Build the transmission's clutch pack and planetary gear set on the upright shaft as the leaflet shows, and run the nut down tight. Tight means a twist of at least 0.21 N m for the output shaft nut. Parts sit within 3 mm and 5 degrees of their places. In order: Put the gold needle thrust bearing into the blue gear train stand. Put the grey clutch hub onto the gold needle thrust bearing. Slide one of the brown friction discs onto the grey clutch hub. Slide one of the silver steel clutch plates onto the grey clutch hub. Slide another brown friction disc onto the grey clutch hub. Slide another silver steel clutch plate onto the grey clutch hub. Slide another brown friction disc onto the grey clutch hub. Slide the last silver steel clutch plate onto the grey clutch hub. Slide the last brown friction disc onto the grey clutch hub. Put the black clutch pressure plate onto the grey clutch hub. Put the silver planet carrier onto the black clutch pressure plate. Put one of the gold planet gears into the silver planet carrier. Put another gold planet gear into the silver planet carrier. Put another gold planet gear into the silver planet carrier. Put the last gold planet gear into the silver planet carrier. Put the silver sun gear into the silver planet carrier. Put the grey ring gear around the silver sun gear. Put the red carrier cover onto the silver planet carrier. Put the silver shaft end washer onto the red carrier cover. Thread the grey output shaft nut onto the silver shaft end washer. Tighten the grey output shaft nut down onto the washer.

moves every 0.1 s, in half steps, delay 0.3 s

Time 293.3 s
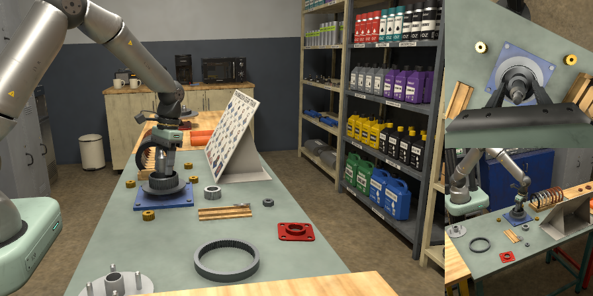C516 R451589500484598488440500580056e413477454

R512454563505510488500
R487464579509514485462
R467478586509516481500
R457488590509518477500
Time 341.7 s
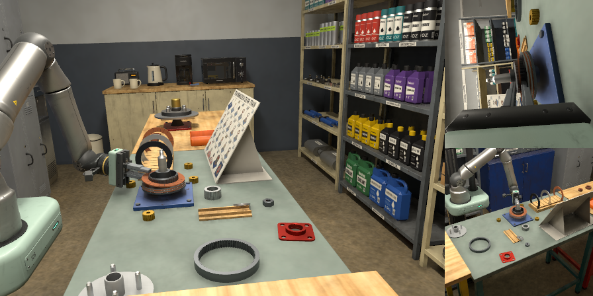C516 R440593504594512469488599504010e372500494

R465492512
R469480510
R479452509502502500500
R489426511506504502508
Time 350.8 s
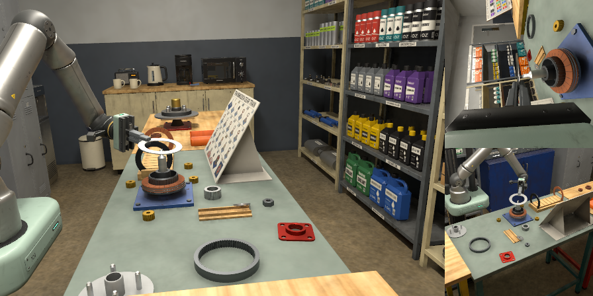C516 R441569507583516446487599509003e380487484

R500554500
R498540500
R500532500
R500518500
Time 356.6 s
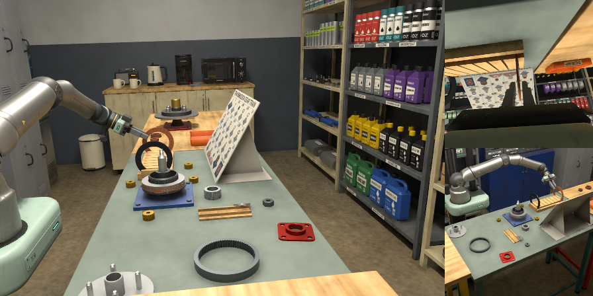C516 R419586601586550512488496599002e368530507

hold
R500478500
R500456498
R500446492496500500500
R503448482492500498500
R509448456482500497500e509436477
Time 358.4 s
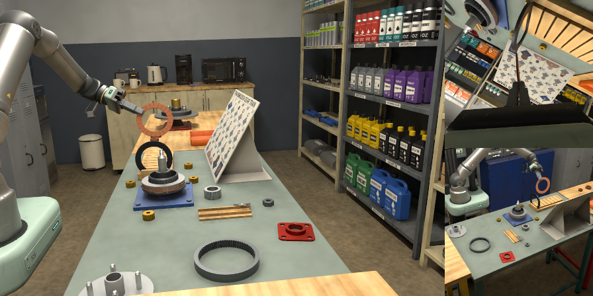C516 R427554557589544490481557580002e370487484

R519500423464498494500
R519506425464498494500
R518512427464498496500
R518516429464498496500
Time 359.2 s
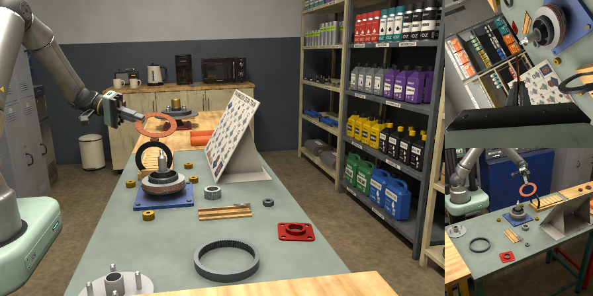C516 R434555523593527474484591538002e372477473

R518532441470498494500
R513532457478500497500
R508528474486500499500
R503516490494500500500
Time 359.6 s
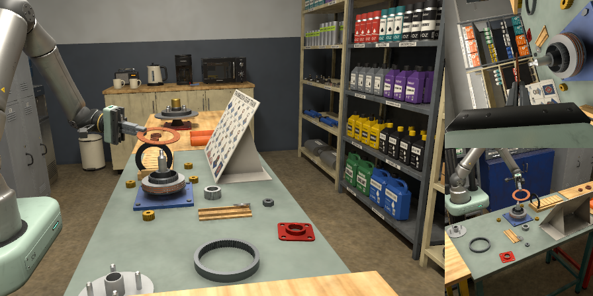C516 R438562509594516470488598513002e372478475

hold
hold
hold
R500520500
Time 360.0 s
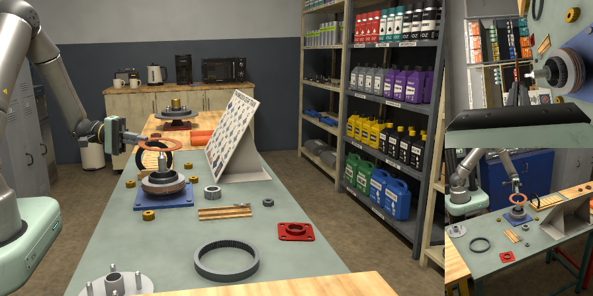C516 R440567504594512469488599504002e373481478

R500544500
R500570502
R500582502
R500574502
R500558500
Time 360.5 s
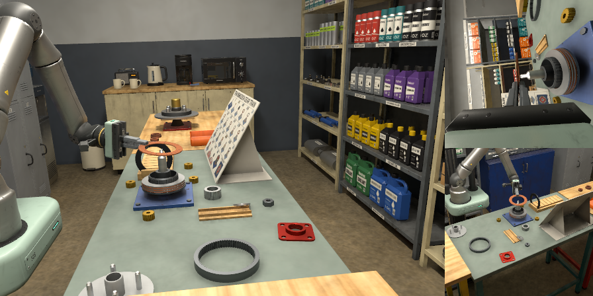C516 R440571504594512469489599504002e373484481

R500542500
R500530500
R498516500
hold
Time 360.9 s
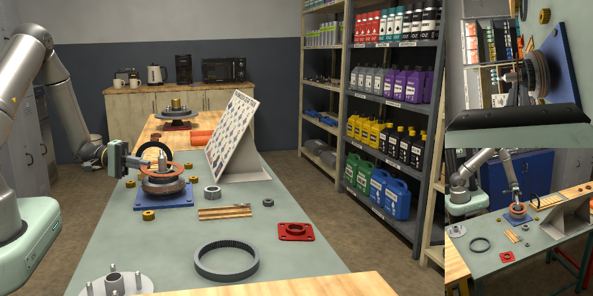C516 R440587504594512469489599504002e374496491

hold
R498500500500500500510
R498500500500500500508
R496500502
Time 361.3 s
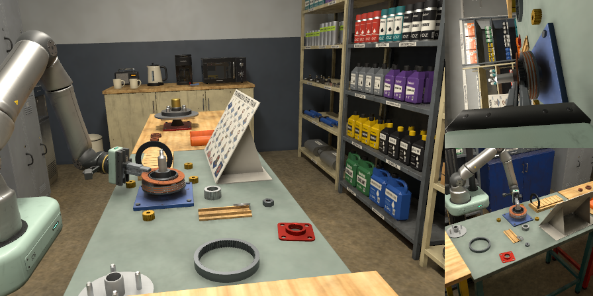C516 R440591504594512469489599504002e374499494

R484500505
R467498510
R463492512
R467486512500500500508
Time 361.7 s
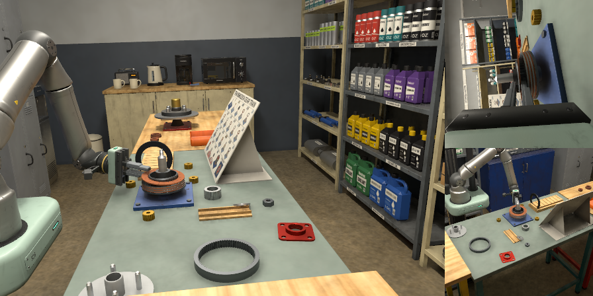C516 R439591504594512469489599504011e374499494

R479484515508504504500
R491484515517508509500
R499484518525512512500
R497486522529514514500
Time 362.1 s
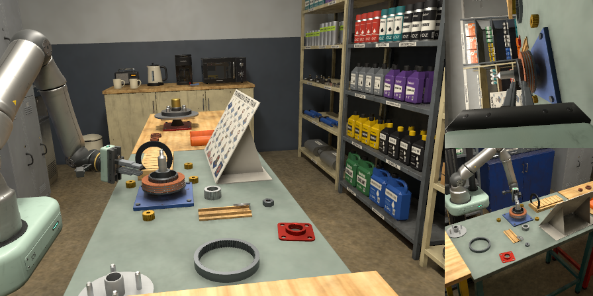C516 R432590507594512469489599504015e371498493

R496486526531514514500
R498486526531514516500
R498488526531514516500
R496488528533514516500
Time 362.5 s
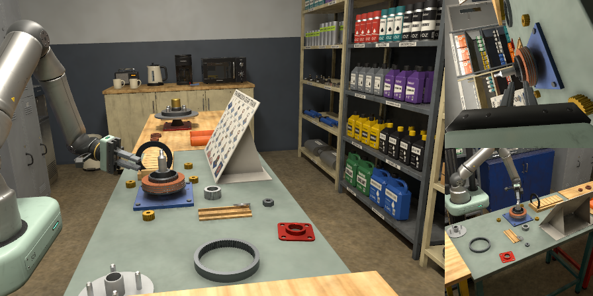C516 R431586511590525465482596522019e373492488

R496488528533514516500
R496486528531514514500
R498486528531514514500
R496488530531514516500
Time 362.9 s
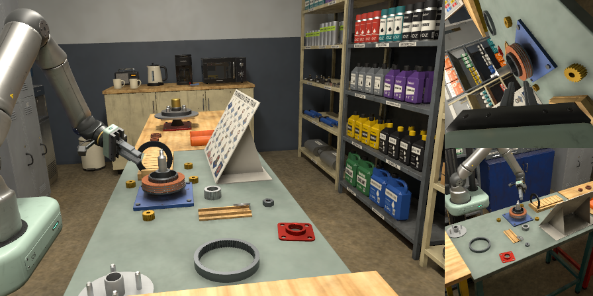C516 R430583517582544464475585547019e376486483

R496488528533514516500
R496486530533514516500
R496484530531514516500
R496486530531514516500
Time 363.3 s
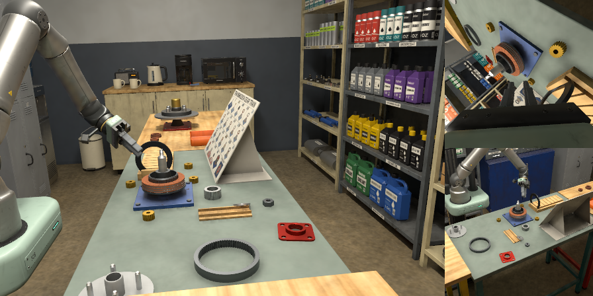C516 R430581523572561469473567569019e379481477

R496486530531514516500
R496484530533514514500
R496486532533514514500
R496486532531512516500
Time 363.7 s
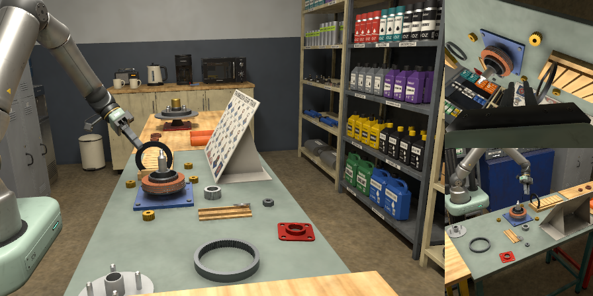C516 R429577530561576478475545586019e382477472

R498486532531514516500
R496488530531514514500
R497494524525510512500
R499500516515506509500
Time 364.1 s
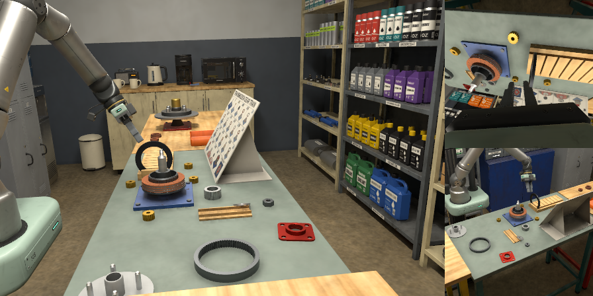C516 R428574537551586492481520596019e384474467

R500502508508504504500
hold
hold
hold
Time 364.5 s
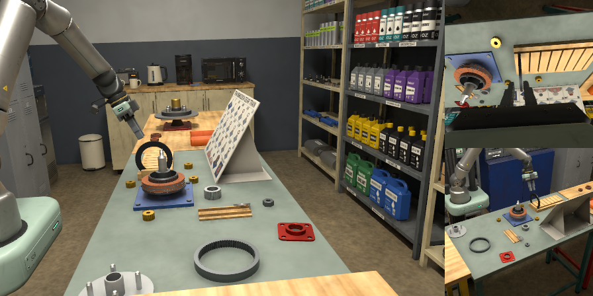C516 R427573542543590505488501599019e386472464

hold
hold
R500502500
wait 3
R508514502
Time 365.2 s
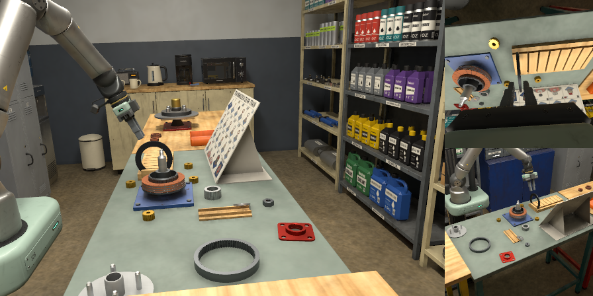C516 R427573542542590505488499599019e386472464

R514526505498500500500
R516534505
R514534503
R512524501
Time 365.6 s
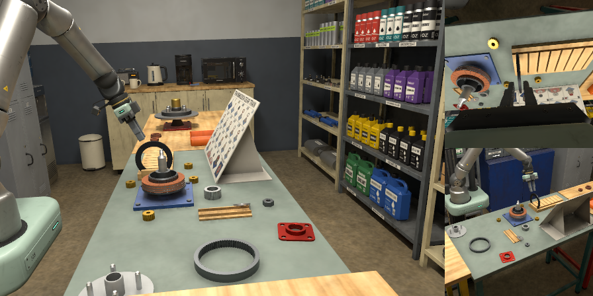C516 R428575543542590505488500599019e386473465

R506512500
hold
hold
R500500500500500500482
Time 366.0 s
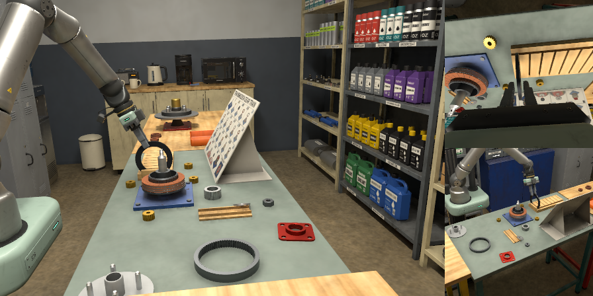C516 R431581543542591504488501599019e388476469

hold
hold
hold
hold
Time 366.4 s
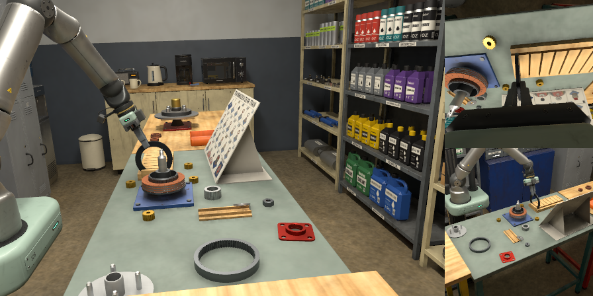C516 R431581543542590505488500599007e388476469

hold
R500476500
R500452500
R494436498494498498500
R486438493488498497500
R479450489478498495500
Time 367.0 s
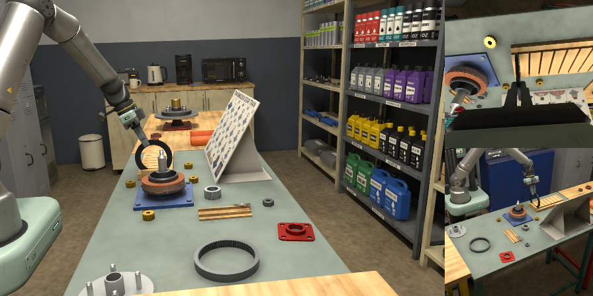C516 R431578543542591504488501599007e388476468

R469466484468496492500
R463478484465494490500
R465484482465494490500
R469486480464494492500
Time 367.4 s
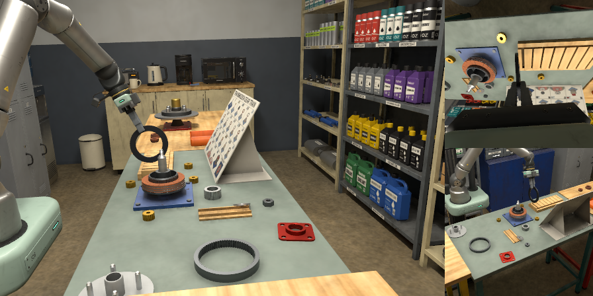C516 R428566541544590494487513598007e386473465

R473488478462494492500
R479488477465494490500
R487490475465494490500
R496490474465492490500
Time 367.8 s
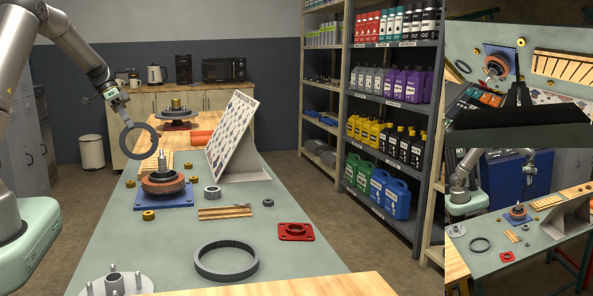C516 R420563537550582472484540590007e382476471

R502490472465492490500
R508490468463492490500
R516490467463492490500
R524492465465492490500
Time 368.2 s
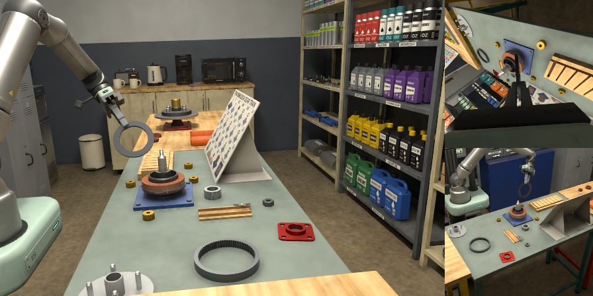C516 R418561531558568455483564575007e380480476

R530492464464490492500
R538494460464490492500
R545494459465490490500
R549496457465488490500
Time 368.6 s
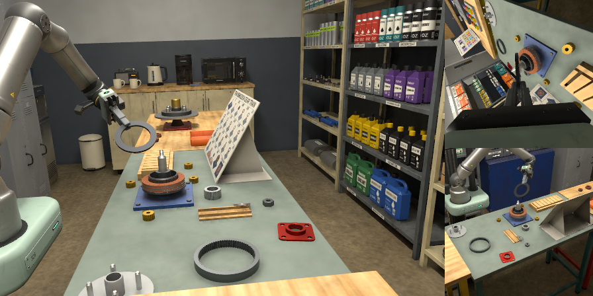C516 R422559524565550442484583553007e379483480

R553500459465488490500
R555510459467490490500
R548522463470490492500
R533532476478494495500
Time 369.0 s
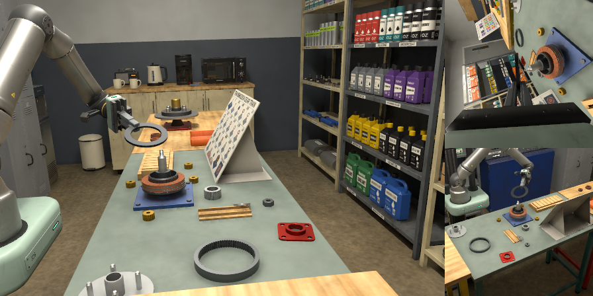C516 R432559515573529438486595528007e380485481

R517536487488498495500
R506524496
R500506498
hold
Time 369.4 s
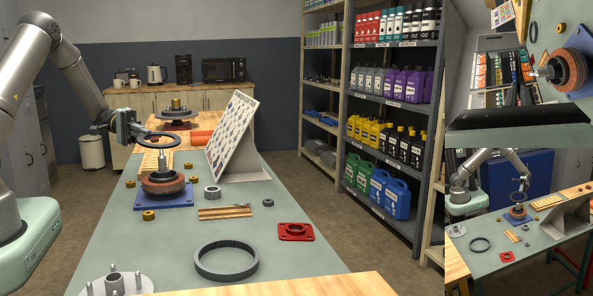C516 R441564508578514439490599509007e383488484

hold
R498498500498500498500
hold
R500508500
R500526500498498498500
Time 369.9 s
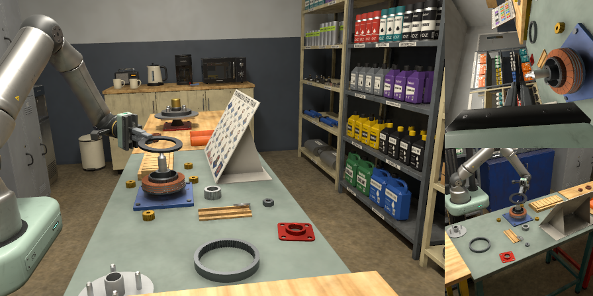C516 R442566508578513439490599509007e383490486

R500550500
R498572500
R500576500
R500564500
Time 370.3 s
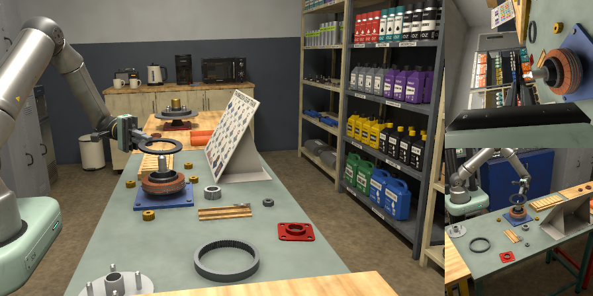C516 R442569508578512439491599508007e383492487

R500548498
R500536500
R500522500
hold
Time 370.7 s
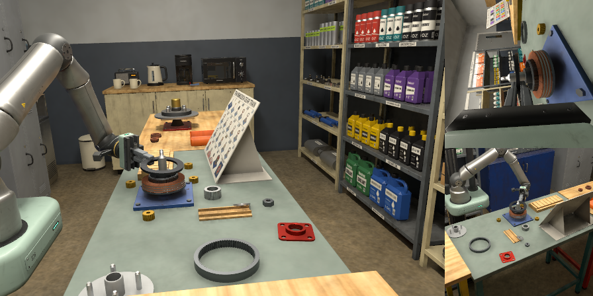C516 R442584508578512439491599508007e384502494

hold
hold
hold
hold
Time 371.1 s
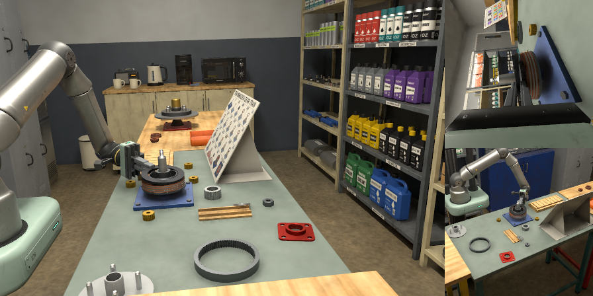C516 R442590508579512439491599508007e385506497

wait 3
R500498502498502500510
R500498502498502500507
hold
hold
R492500506
R477500517
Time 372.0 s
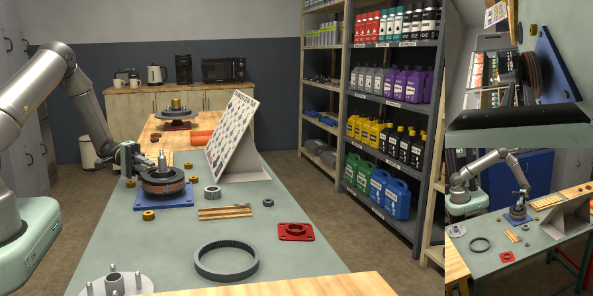C516 R442590508578512439490599507014e385506497

R469494522
R471484522
R480472507504502502500
R491460481508504504500e508454470
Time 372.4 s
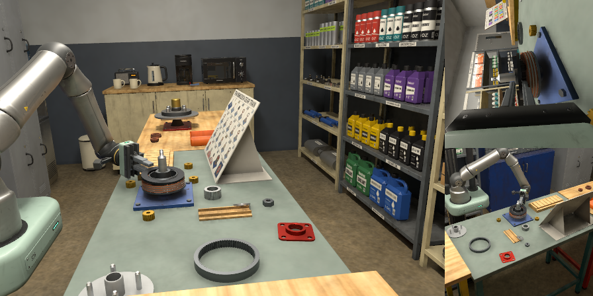C516 R440590509578512439491599507014e384507497

R501462450516510507530
R507478424521518511500
R509492410525520516500
R510500404529520516500
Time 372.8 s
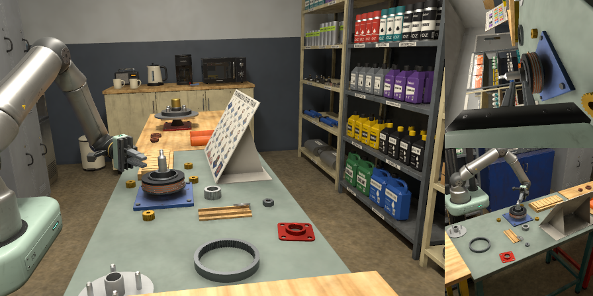C516 R435584510577515438489599510014e383502494

R510504404529522516500
R508508406527522516500
R508510406527522516500
R508510406527522516500
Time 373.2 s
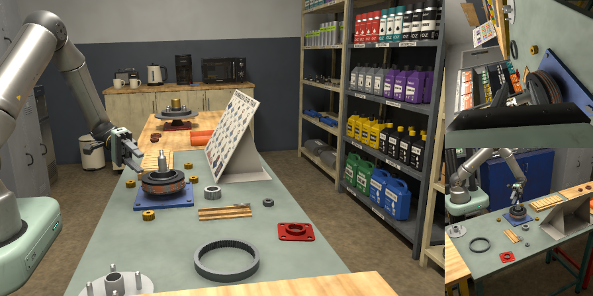C516 R437581492566534433482594530044e388486481

R510510406529522516500
R510510406529520516500
R508508408527520516500
R507508410527520516500
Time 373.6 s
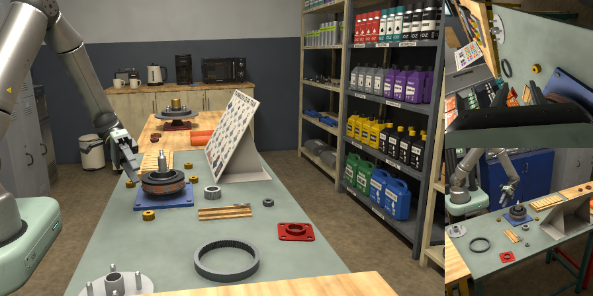C516 R438583471550555433479583552044e392475465

R509508410527522516500
R509508410527522516500
R507508410529520516500
R507508410529520516500
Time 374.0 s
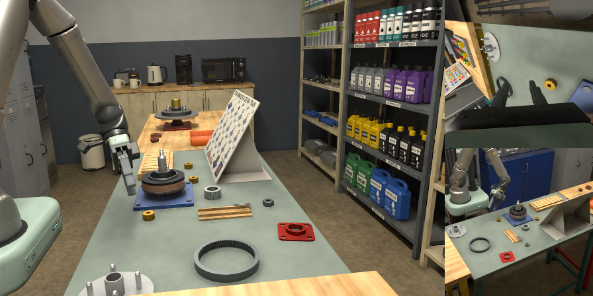C516 R440585450532574441480567572044e392466447

R509506412527520516500
R509506412527520516500
R507506410527520514500
R509506412527520514500
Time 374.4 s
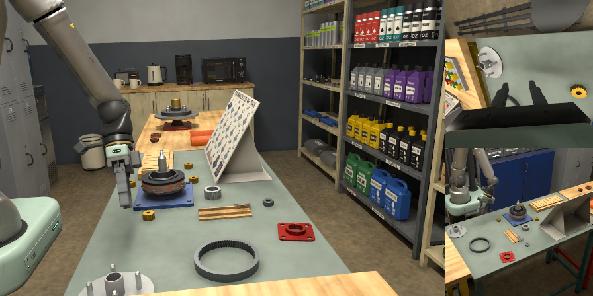C516 R442587430514588455486547587044e390461430

R511504415527520516500
R509506412527520516500
R509508414525520516500
R509508418525518516500
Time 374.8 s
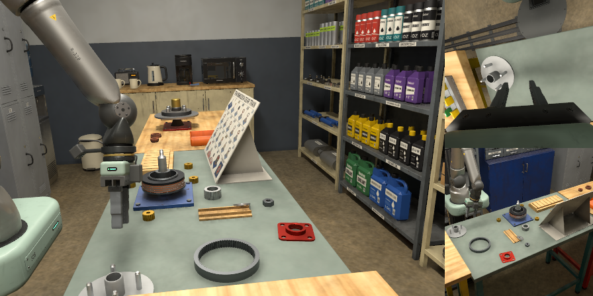C516 R444589411498596474496526596044e391460421

R508512434521514511500
R505516458514510507500
R503514480506504504500
hold
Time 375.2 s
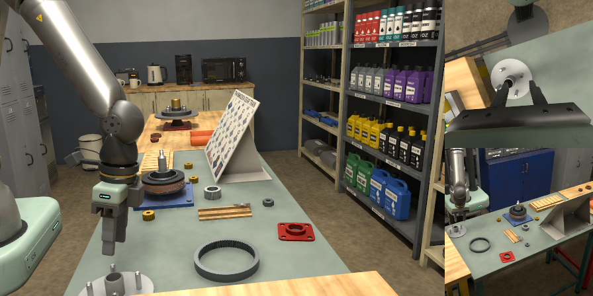C516 R446590392484599495509506599044e401463414

R500500498500500500500
hold
hold
R498518500
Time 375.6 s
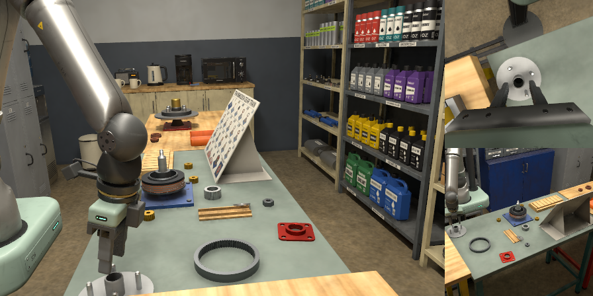C516 R447593386480598503514500599044e407465411

R498536498
R500544498
R500544500
R498532500
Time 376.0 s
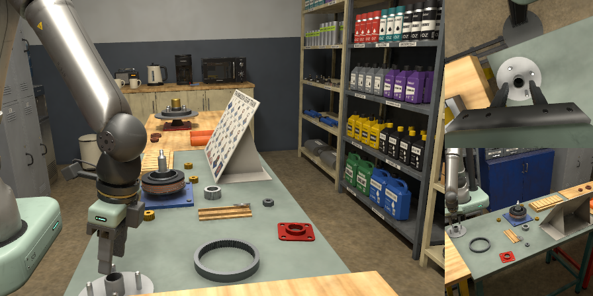C516 R446594386480598503514500599044e408466411

R500516500
R500504500
hold
R500498500500500500460
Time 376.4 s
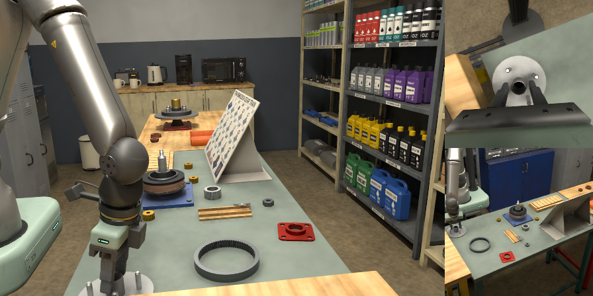C516 R446603386480598503514500599044e416469410

R500500500500500500460
R500500500500500500468
hold
hold
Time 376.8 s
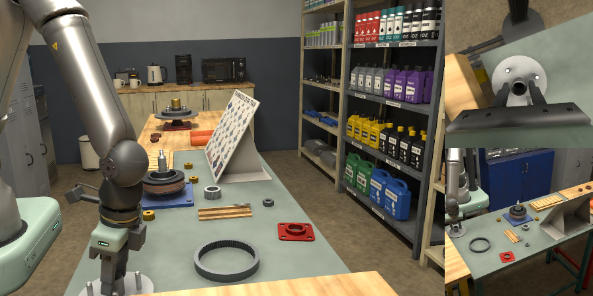C516 R446603386480598503514500599032e416469409

hold
R500484504
R499468514
R501458542500502500500
R504452572500504500500
R503452590500506500500
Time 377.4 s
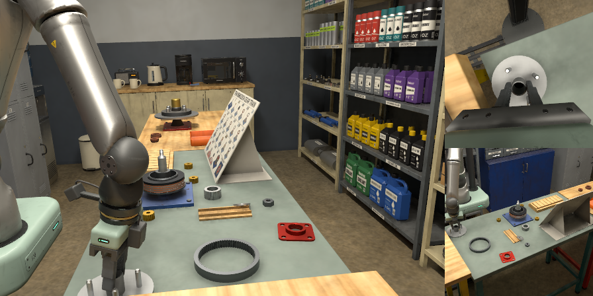C516 R446601387480598503514500599032e415469410

R502454598500506500500
R504456604500504500500
R504458604500504500500
R502458604502506500500
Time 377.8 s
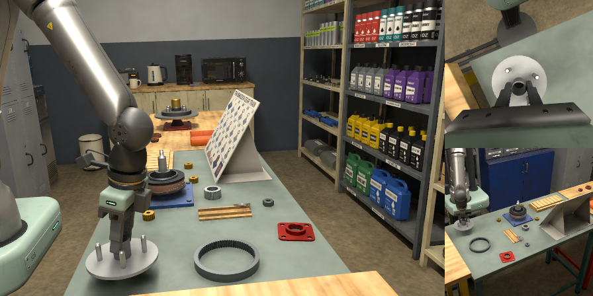C516 R447591403481598503517500598032e405464415

R504460604502506500500
R504460602500506500500
R504458604500506500500
R504458604502504500500
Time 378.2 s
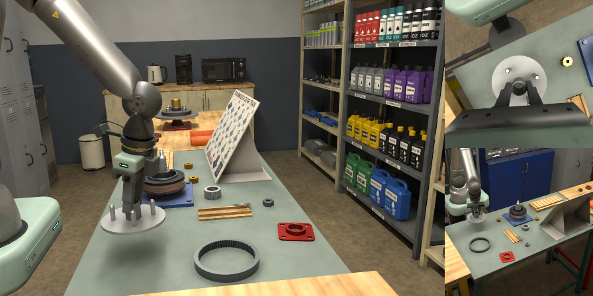C516 R448582426481598504521500598032e396461420

R504458604502504500500
R504460602500506500500
R504460602500506500500
R504460604502506500500
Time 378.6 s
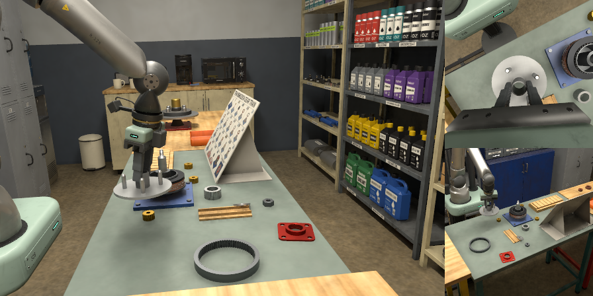C516 R448574449481598504525500597032e392460423

R504460604502506500500
R502462604
R502468604500504500500
R504480600500506500500
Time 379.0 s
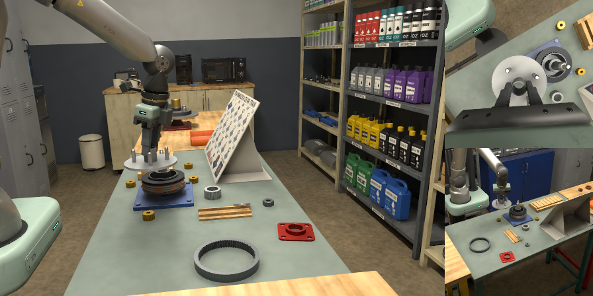C516 R449565472481598505529500596032e393461428

R504494592502506498500
R502512562
R500524530
R501518510
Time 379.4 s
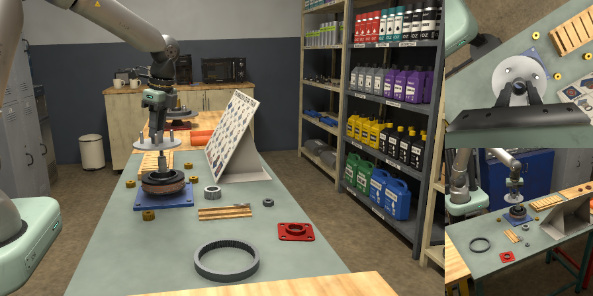C516 R450560494481598506533501594032e398464436

R500506502
hold
R500498498
hold
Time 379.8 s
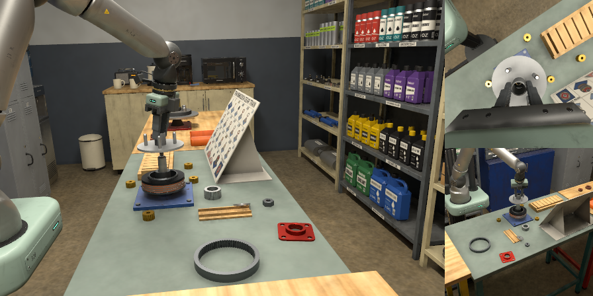C516 R450564501482598507534500594032e401467441

hold
hold
R502498498
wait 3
R498518500500502502500
